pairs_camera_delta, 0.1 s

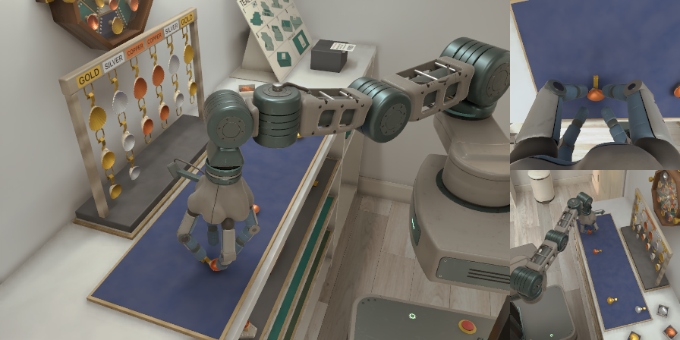R -67 143 810, -10 84 53, 95 -8 31, 41, tips 0 -30 157, 30 0 157, 0 30 157, -30 0 157. Base. Camera 631, -2 -82 -57

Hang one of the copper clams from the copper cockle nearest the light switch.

position x=-1 y=+1 z=+1 rotation rx=+0.0 ry=+0.0 rz=+0.2 grip=-1 thumb thumb_x=+0 thumb_y=+0 thumb_z=+0 index index_x=+0 index_y=+0 index_z=+0 middle middle_x=+0 middle_y=+0 middle_z=+0 ring ring_x=+0 ring_y=+0 ring_z=+0
